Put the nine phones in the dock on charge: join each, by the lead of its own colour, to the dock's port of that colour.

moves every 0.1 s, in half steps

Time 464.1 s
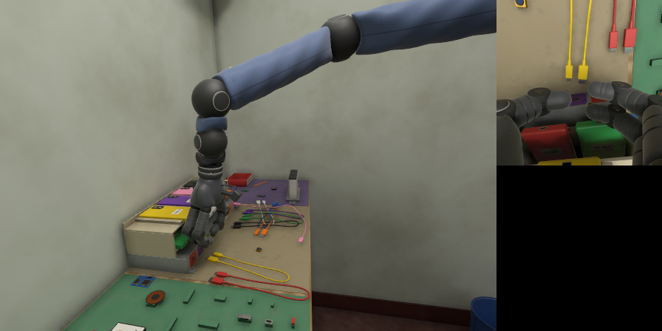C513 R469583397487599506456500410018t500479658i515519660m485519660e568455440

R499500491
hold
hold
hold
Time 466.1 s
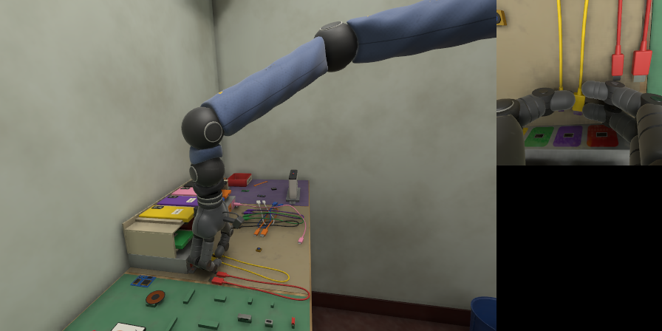C513 R473597394496599516455512411008t500483658i515511660m485515661e561463428

Ri500495500m500501499
Rt500501500i500500499m500498499
Rt500504499i500499499m500496498
hold
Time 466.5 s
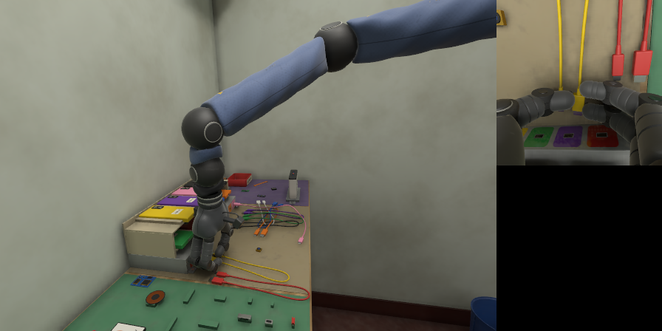C513 R473597394496599516455512411007t500483658i515510660m485515660e561463428

R503496499t500504499i500498499m500496499
R503484499t500504498m500495498
R501468498t500505498i500496498m500494498
R501460498t500506497m500494497
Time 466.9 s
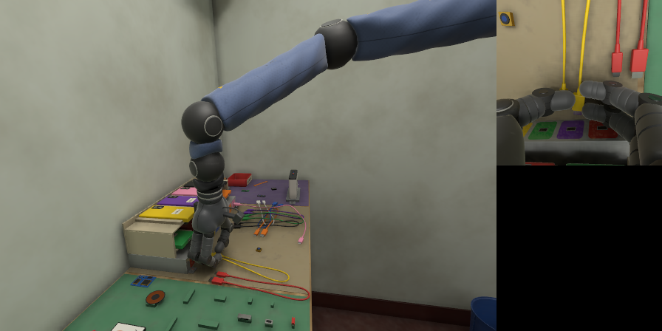C513 R473593394496599516455512411006t500483658i515510660m485515660e561461429

R501462498
R501474498t500507497i500495498m500493497
R501490498501500498500
Rt500508495i500494497m500492496
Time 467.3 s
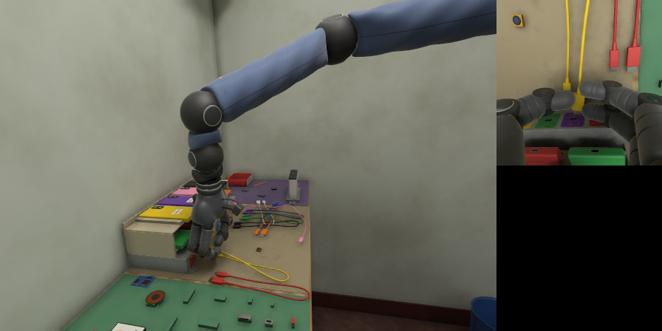C513 R473589394496599516456513411006t500484659i515509660m485514661e561458430

hold
Rt500510495i500493497m500491496
R503488497501500503500
R503478499502498505500
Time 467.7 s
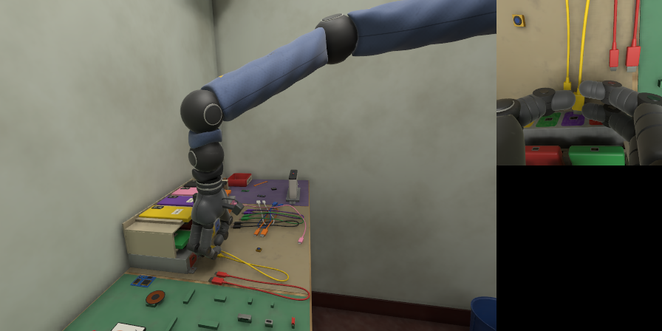C513 R473588394495599516455513411006t500484660i515509660m485514661e562457430

R503468499501496507500
R503460499502494512500
R504448500503492514500
R504438502502492516500e522460535
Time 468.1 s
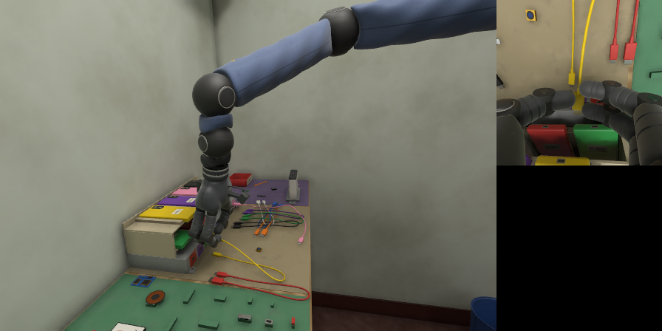C513 R474579395485597518459510409006t500484660i515509661m485514661e565451436

R502426501501490518500e529448540
R501416503502488520500
R501408503502488522500
R501396503502486522500e543446548
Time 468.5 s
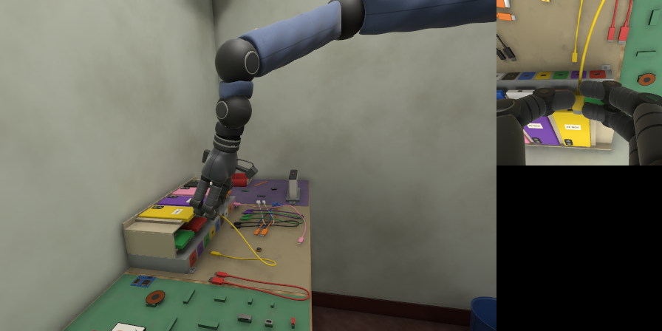C513 R473559396468593517466506406006t500484660i515509661m485514661e573439446

R498388504502482522500e549438549
R495378502501480524500e557438552
R495374502499480523500e562446554
R492372503500478522500e564448550
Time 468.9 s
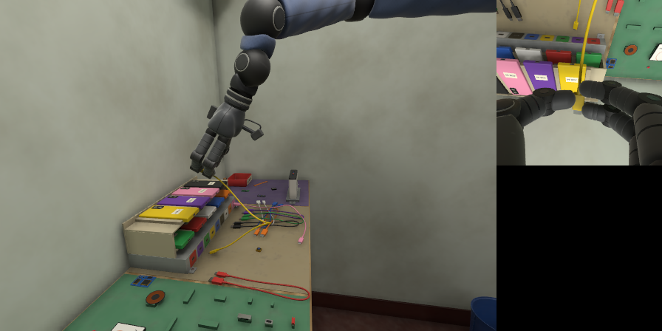C513 R472532397450586512480502402006t500484660i515509661m485514661e586424457

R490374502499476519500e563452546
R490372502499476517500e564456544
R492378508498476516500e566464545
R495386511498474514500t500510493i500494496
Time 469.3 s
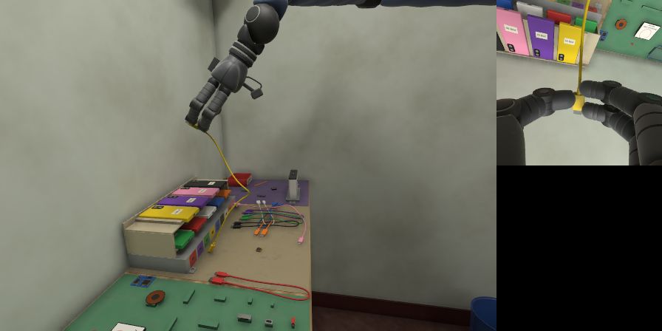C513 R469505399438578501498500400006t500484660i515509661m485514661e600413466

R503392519499472513500
R513402525498472510500e574486546
R522414535497474507500e578492547
R528422542497474507500e581500549
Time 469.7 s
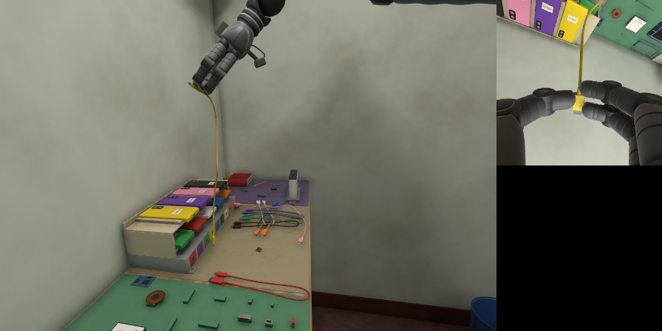C513 R473485406434574488518500402006t500484659i515509661m485514661e616408476

R538434548498472506500e585508550
R549446555498472504500e590514550
R556458562498474504500e591516546
R562468569498474504500e596522546
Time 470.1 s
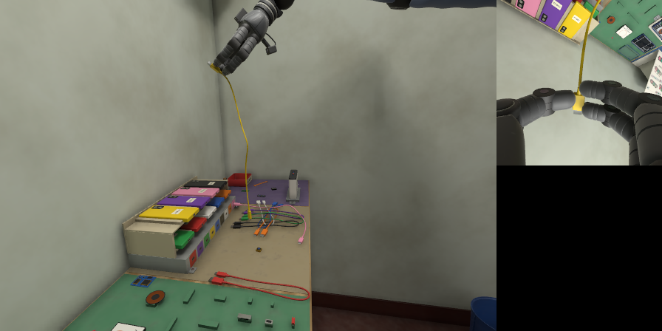C513 R484473419435571474538501408006t500484659i515509661m485514661e636409486

R574476578497472501500e601526544
R582488584498472499500e599528539
R585496587500474500500e597530534
R585502587500476500500e591528527
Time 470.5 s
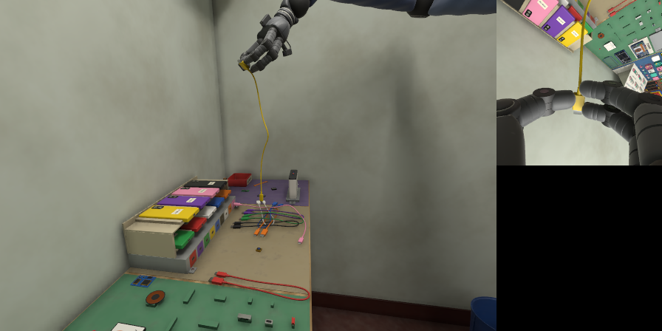C513 R503471438441570461556501417006t500484659i515509661m485515661e659414494

R585512587499478497500e584528522
R582518584499478497500e571528516
R574520576501480498500e562524513
R567520569501484498500e551516508
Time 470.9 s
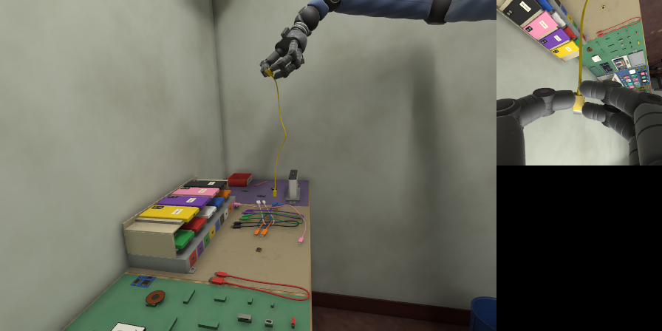C513 R521475456447570452568501427006t500484659i515509661m485515661e676419498

R561522562501486498500e542512504
R554520553501488498500
R544520544502490496500
R539518538501492498500
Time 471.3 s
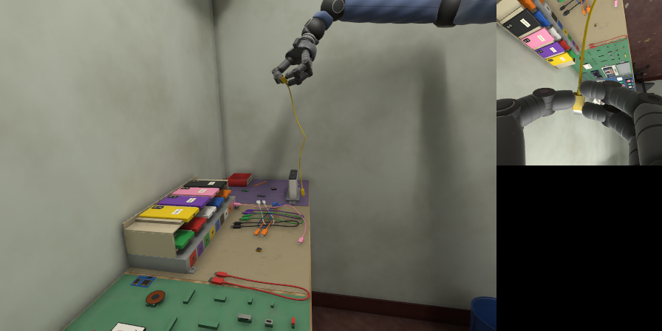C513 R532480467452570447574500433006t500484659i515509661m485515661e685422498

R532518528501494498500
R526516521501496498500
R518514514
R510512506
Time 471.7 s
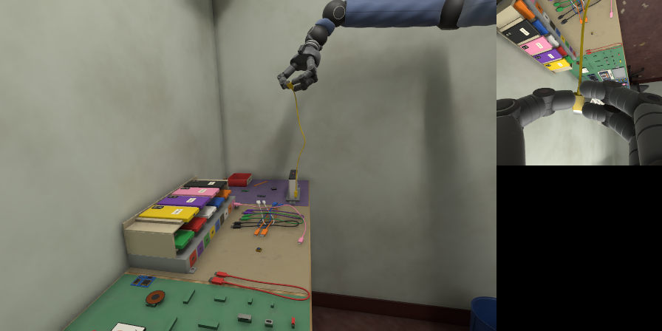C513 R537484472454570446576500435006t500484659i515509661m485515661e689424499

R504506502
hold
R502498496
hold
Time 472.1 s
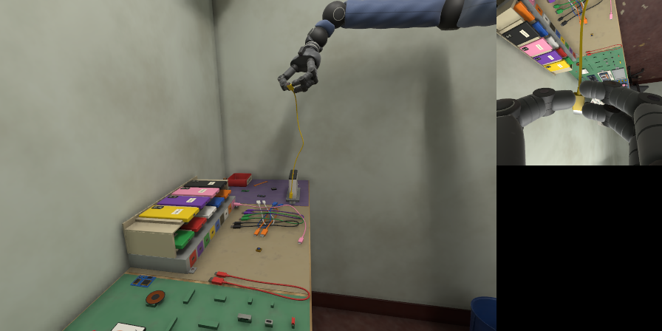C513 R537485473454571446576500435006t500484659i515509661m485515661e689425499

hold
hold
R500496496500498500500
R500494494
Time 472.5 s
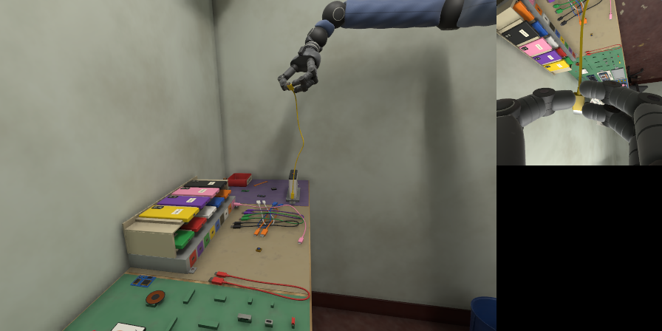C513 R537485473454571446576500436006t500484659i515509661m485515661e689424499

hold
hold
hold
hold
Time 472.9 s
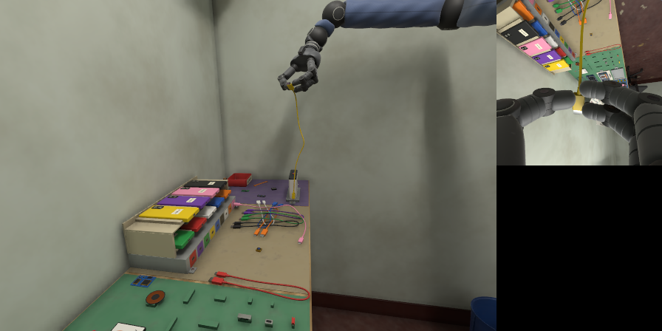C513 R537485472455571446577500436006t500484659i515509661m485515661e689424499

hold
hold
Ri500494497
hold
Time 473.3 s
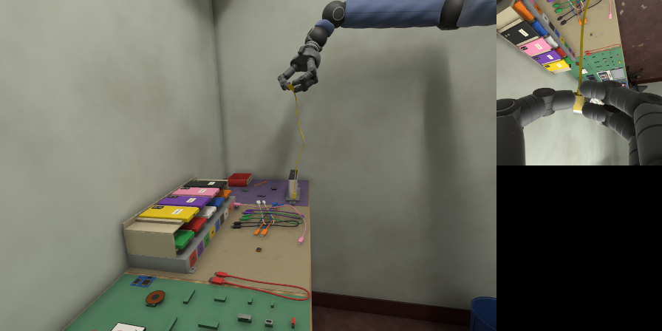C513 R537485472455571446577500436006t500484659i515509661m485515661e689424499

hold
R495522485
R488548471500502500500e490518504
R476570453503506499500e482524506
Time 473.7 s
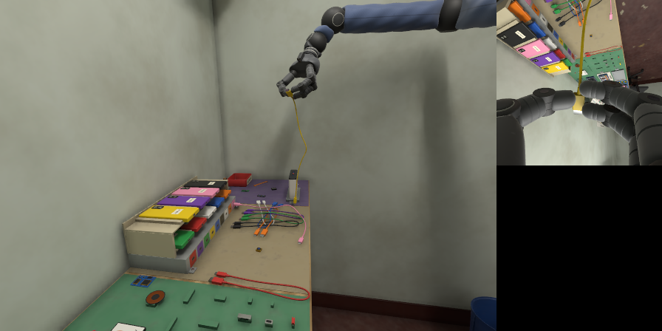C513 R535492469454571446576500435006t500484659i515509661m485515661e688426499

R465582438503512499500e474526505
R458582424503520497500e466524503
R453576415507526494500
R446566411509530493500
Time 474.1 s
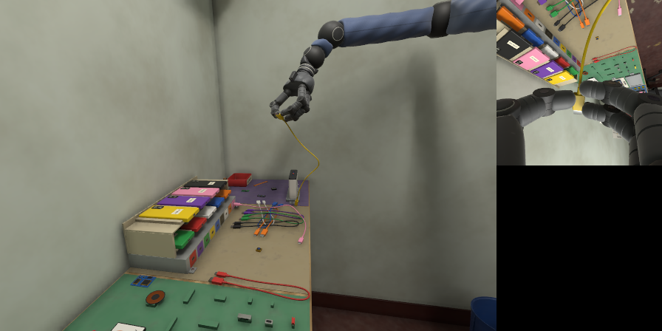C513 R525511453450575456565499424006t500484659i515509661m485515661e679430500

R442564411510532491500
R439566416508530490500e400500486
R438572425509528489500
R437580433511524485500
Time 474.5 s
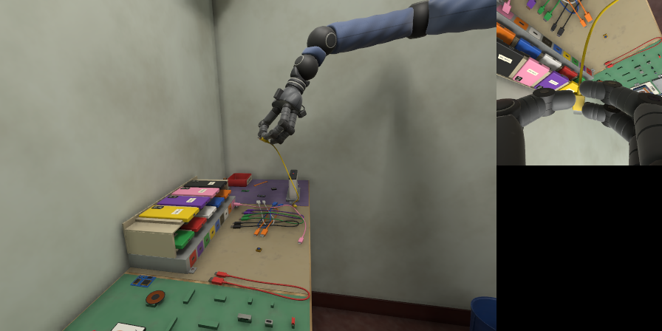C513 R511527436450582472547499412006t500484659i515509661m485515661e657430497

R439590442511520483500
R443596448511520483500e365512455
R449600455510522480500
R460602462512526477500
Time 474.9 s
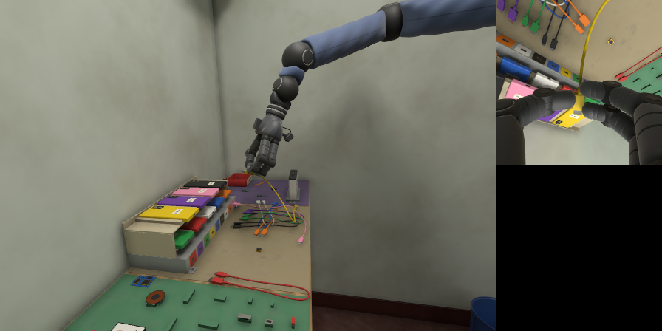C513 R498550427459590485533499406006t500484659i515509661m485515661e627433488

R466606467512530477500e373538436
R473612471511532474500e376546429
R478614476509534473500e381552422
R476608479508536475500
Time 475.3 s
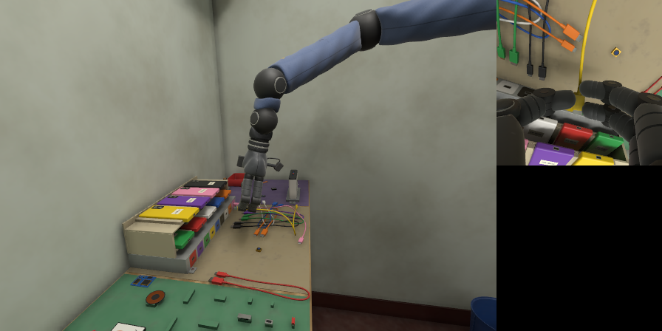C513 R492575422477597499509501400006t500484659i515509661m485515661e600442473

R471596486507536479500
R458576496504536484500
R446554504502532490500
R448532506500520494500
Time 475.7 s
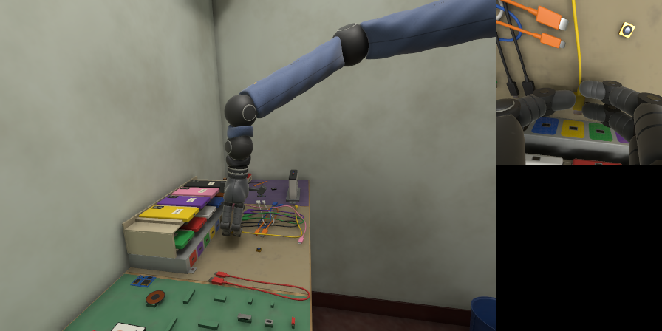C513 R483592422488599504484502401006t500484659i515509661m485515661e583456459

R458510507501510498500e464520461
R477498503e479508478
R494496500e493502491
Re495506496
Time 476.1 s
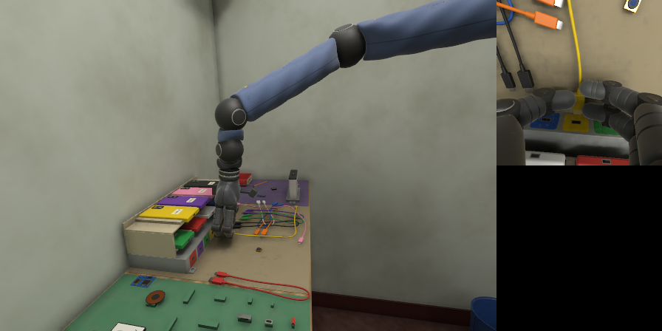C513 R478592423489599504481502402006t500484659i515509661m485515661e578457454

hold
hold
hold
hold
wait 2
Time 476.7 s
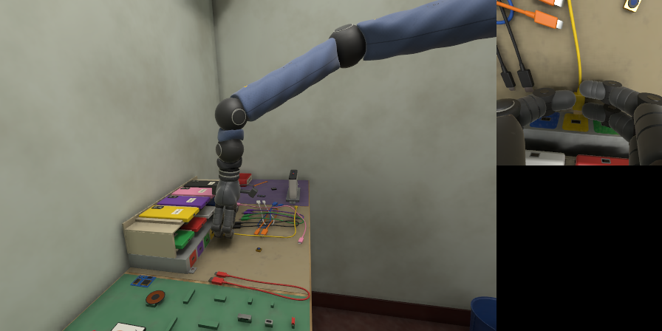C513 R478592423489599505482502402006t500484659i515509661m485515661e578457454

R502498501
hold
R501498498t500510493i500495497m500490494
hold
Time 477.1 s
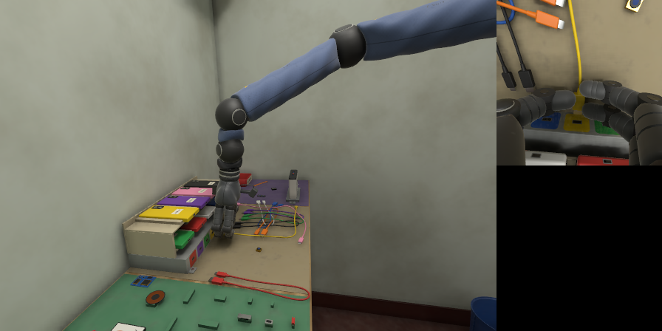C513 R478593423489599505482502402006t500484659i515510661m485515661e578457454

R494498498504500500500
R486500498510502498500
R481500499512502498500
R482498501
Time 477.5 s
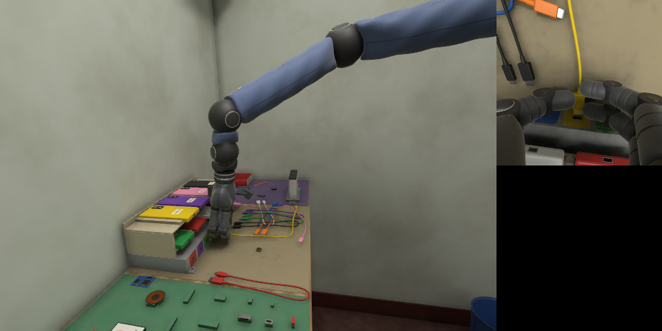C513 R475593423490599510481508402006t500484659i515510661m485515661e574457449

R485496500
R491496501
R494496500i500495497
hold
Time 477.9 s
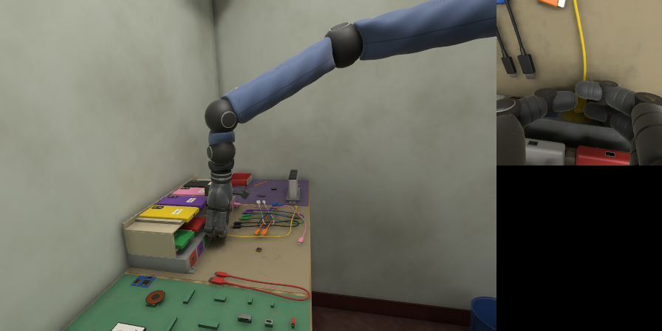C513 R473593424490599510481508402002t500487657i515504657m485517662e573458448

Rt500507497m500487493
hold
hold
R499496497498500499500t500511493i500496497m500482489
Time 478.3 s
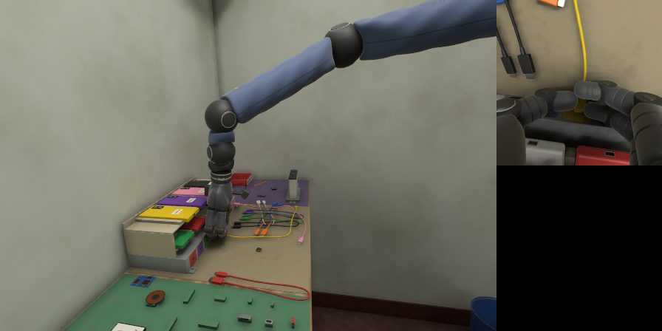C513 R473593424490599510481508402001t500487657i515503657m485517662e573458447

R498496499496500500500t500516490i500492495m500478486
R496498498t500516489m500477485
Rt500517490i500493497m500476485
R495498496509500499500m500475484
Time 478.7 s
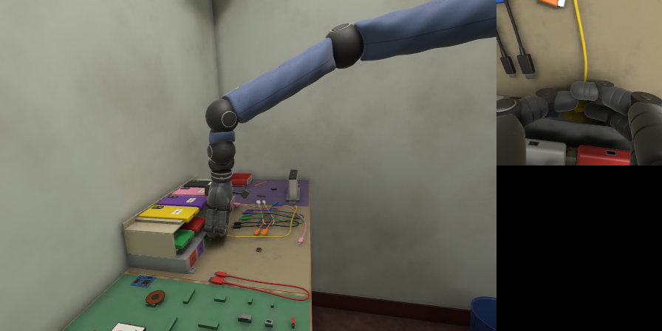C513 R473593424490599509481507402000t500488657i515499655m485518663e574458448

R493498495517500496500
R492498494510500498500i500494496m500474483
R496498498497500501500t500514492i500492496m500487494
R498498504494500504500m500492498
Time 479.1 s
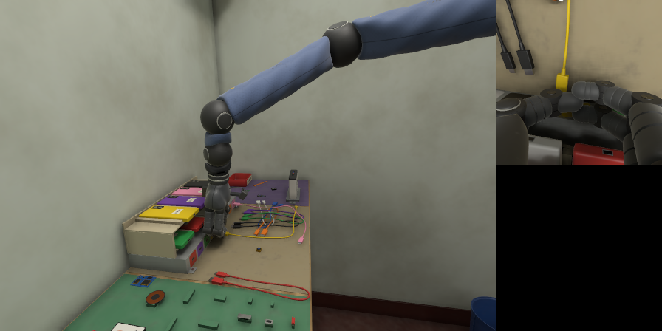C513 R472593424490599513481511402000t500493655i515501656m485502655e571458445

R497498503496500505500m500492497
Rt500514491m500490496
Rt500512492i500493496m500491496
R499498497500500500500t500510493i500494497m500493497
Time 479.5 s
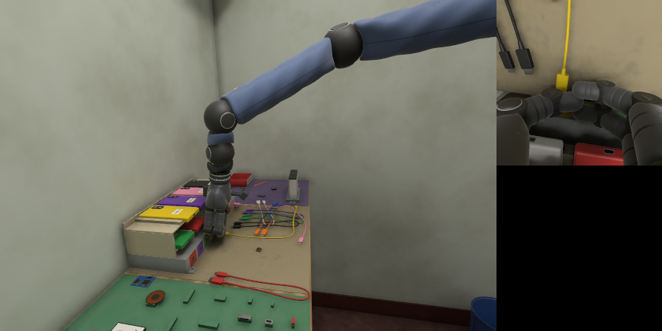C513 R472593424488599512482510402000t500494656i515501656m485502657e572458447

R501498498t500509494i500495498m500494498
Ri500495498
Rt500508494i500496498m500495497
Rt500507494i500497498m500496497
Rt500506495i500498498m500497498
Rt500505496i500498499
Rt500504496i500499499m500498499
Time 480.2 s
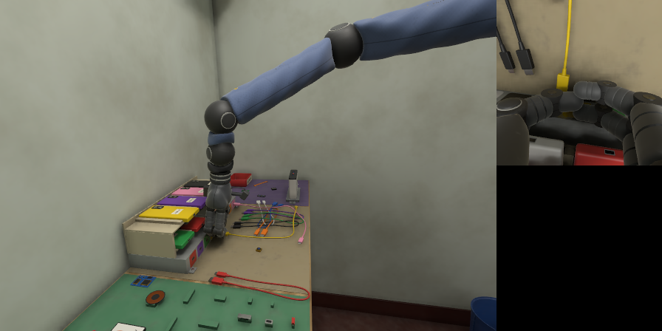C513 R472593424488599512482510402000t500493656i515503656m485503657e573458447

Rt500501498i500502501m500501500
R502494496t500499499i500503502m500502501
R516478494t500495501i500508503m500507502
R529462493t500488502i500514503m500514503
R532446507496500500500t500485503i500517503m500516503
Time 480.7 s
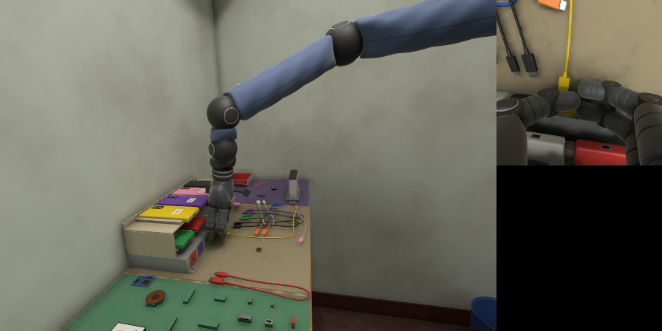C513 R475589424488599512481510402000t500487657i515510659m485510659e575455450

R524446521489500500500t500489501
R498470532487500501500i500506500m500506500
R474494531488498502500t500499500i500501500m500502500
R480502518493498501500
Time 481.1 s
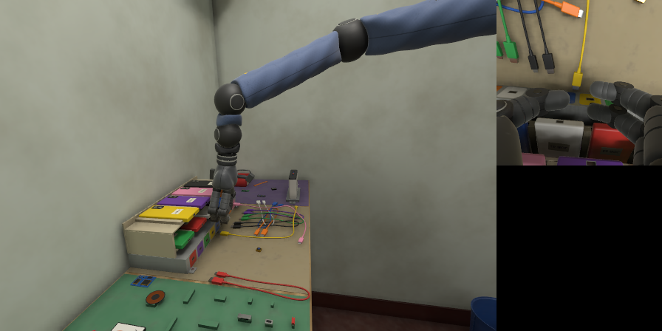C513 R475583430487599504482501402022t500477658i515522660m485521660e581453457

Rt500501500i500499500m500499500
hold
Rt500501500i500499500
hold
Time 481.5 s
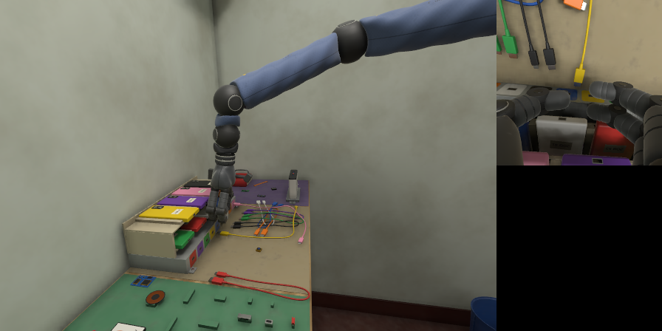C513 R474583430486599502482500402021t500478658i515521660m485520660e581454457

Rt500501500i500499500m500499500
R504514495503506497500t500501500i500499500
R512536492507514494500e475522472
R515550491509516493500
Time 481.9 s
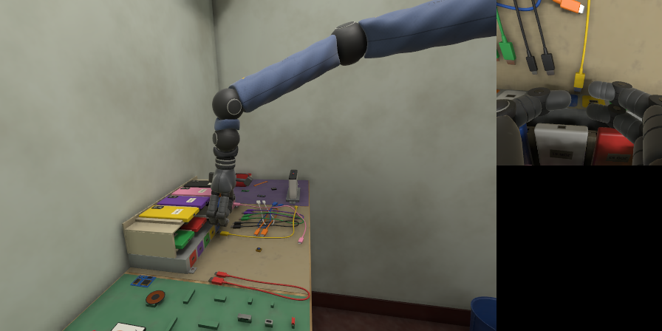C513 R475587430489599505477502403019t500478659i515520660m485520660e579455455

R515548495509514493500
R512540496506510496500
R508530497
R503518497
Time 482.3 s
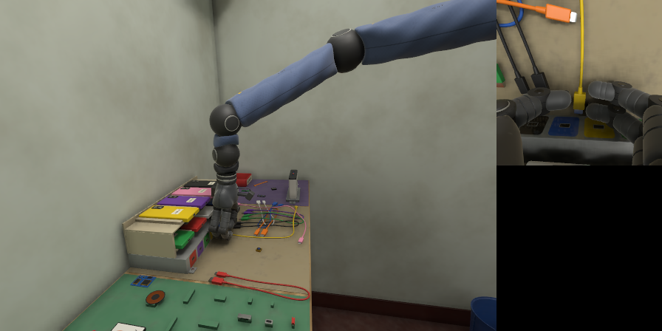C513 R478597430493599510470507405019t500479659i515520660m485520660e576462451

R501506498502500501500
hold
hold
Rt500504500i500496501m500495500
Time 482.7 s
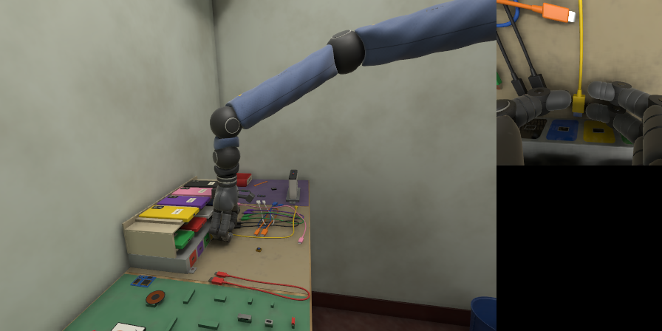C513 R477598429493599510470508405018t500479659i515519659m485520660e576462451

hold
Rt500504500i500496501m500495500
Rt500504500i500495500m500495500
Rt500499500i500495500m500499500
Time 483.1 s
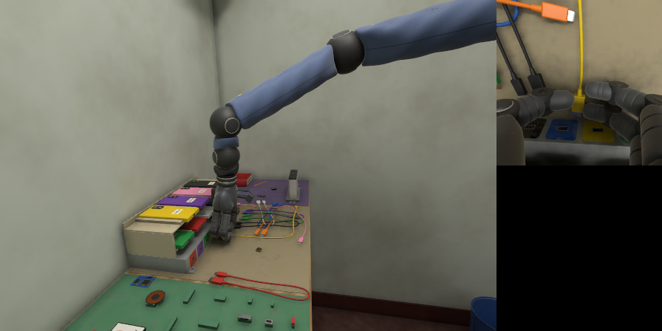C513 R477598429493599510470507405010t500483659i515515660m485515660e576462451

hold
Ri500495500m500500499
hold
Ri500496501
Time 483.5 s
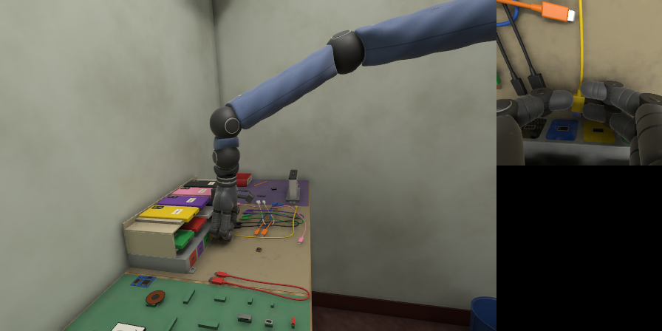C513 R477598429492599510470508405009t500481659i515510660m485515660e576462451

Rt500503499i500500499m500498500
R503494499t500504498i500499499m500497499
R503482499
R501466498t500503499
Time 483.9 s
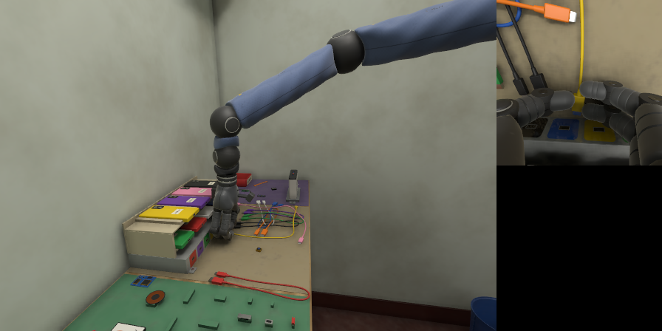C513 R478597430493599510470508405007t500483658i515510660m485514660e576461451

R502458496t500503499i500498499m500497499
R502460496t500504499m500496499
R501476498i500497498
Rt500505498i500496498m500495498
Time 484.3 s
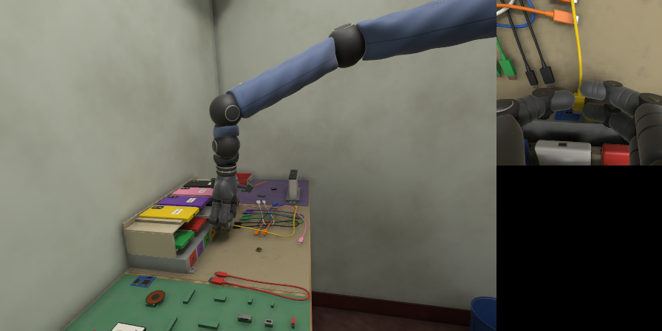C513 R478589430492599510470508405006t500483658i515510660m485515661e577457453

Rt500506497m500494497
Ri500495498
R500498494500498500500
R505502483500492506500
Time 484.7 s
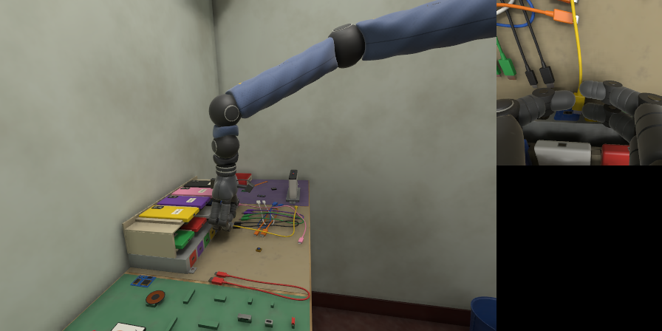C513 R477590429492599510471508405006t500484658i515510660m485515661e577457452

R509506473498484510500e516500518
R510508470495482511500t500507497i500495497m500493497
R508506471495484511500t500506497
R508506482497490507500t500507497i500494497
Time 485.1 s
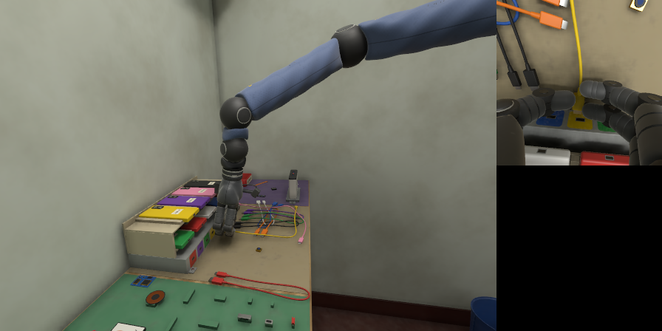C513 R479592423484598507482504402006t500484659i515510660m485515661e581457457

Ri500495497
hold
hold
R487500499504502500500
